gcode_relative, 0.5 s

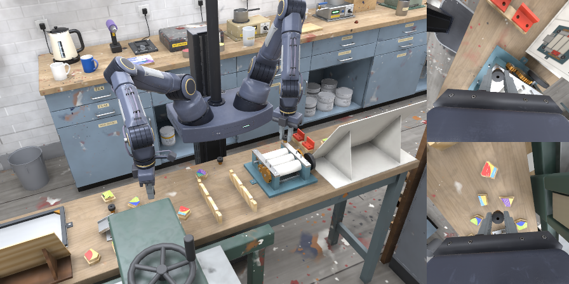R 507 -464 147, 0 0 -100, 97 -26 0, 26. L 383 140 116, 0 0 -100, 87 50 0, 24. Base. Camera 1437 -579 964, -77 29 -57, 38 92 -5

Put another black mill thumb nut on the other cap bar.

T1 G91 G1 X8.6 Y113.8 Z2.8 A0.1 B-0.3 C24.2 S0.4
T2 G91 G1 X0.0 Y0.0 Z0.0 A0.0 B0.0 C0.0 S0.4
